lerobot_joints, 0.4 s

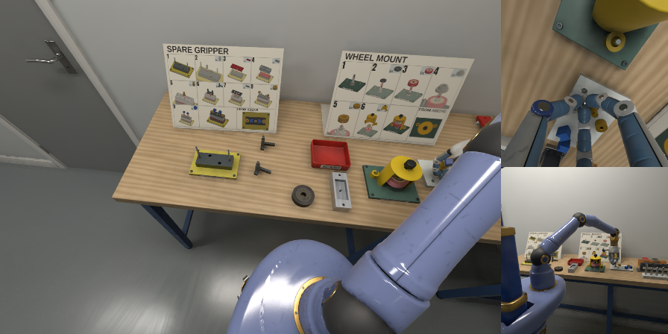R joints 23 48 -13 68 11 65 -47, 563 -294 58, 1 0 -100, 98 18 1, 6, tips 0 -11 146, 10 5 146, -9 5 146. Torso joints 531. Base. Head 19 57. Camera 7 174 663, 52 18 -83, 33 -94 0
{"j1.pos": 23.4, "j2.pos": 47.8, "j3.pos": -12.7, "j4.pos": 67.9, "j5.pos": 10.5, "j6.pos": 64.9, "j7.pos": -46.8, "grip.pos": 4, "thumb_x.pos": 0.0, "thumb_y.pos": -11.0, "thumb_z.pos": 146.1, "index_x.pos": 9.6, "index_y.pos": 5.4, "index_z.pos": 146.2, "middle_x.pos": -9.2, "middle_y.pos": 4.8, "middle_z.pos": 146.3, "t1.pos": 531.2, "forward.pos": 0.0, "left.pos": 0.0, "turn_left.pos": 0.0, "pan.pos": 19.2, "tilt.pos": 56.6}

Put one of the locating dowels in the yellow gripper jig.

{"j1.pos": 18.3, "j2.pos": 39.3, "j3.pos": -12.6, "j4.pos": 70.2, "j5.pos": 8.2, "j6.pos": 70.9, "j7.pos": -44.0, "grip.pos": 0, "thumb_x.pos": 0.0, "thumb_y.pos": -5.0, "thumb_z.pos": 143.3, "index_x.pos": 1.4, "index_y.pos": 0.9, "index_z.pos": 141.5, "middle_x.pos": -0.6, "middle_y.pos": 0.6, "middle_z.pos": 141.7, "t1.pos": 531.2, "forward.pos": 0.0, "left.pos": 0.1, "turn_left.pos": 0.0, "pan.pos": 19.2, "tilt.pos": 56.6}
